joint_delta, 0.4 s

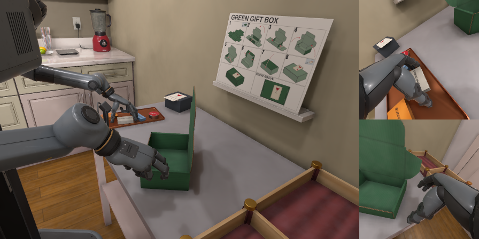R joints 28 69 -71 126 3 -50 114, 486 -122 137, 9 40 -91, 98 -21 0, 84, tips 17 -4 124, 28 97 124, 6 97 125, -13 40 67. L joints -46 23 6 123 32 -39 12, 306 395 22, 8 -23 -97, -96 -29 -1, 96, tips 17 9 123, 29 -103 124, 6 -103 124, -13 -40 67. Torso joints 760. Base. Camera 559 -601 529, 2 89 -45, 100 0 4

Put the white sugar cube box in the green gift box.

R500500500500501499500499t500500499i500499500m500500500r500500500 L502502500498502497501486t500492501i499506501m500506501r500500500
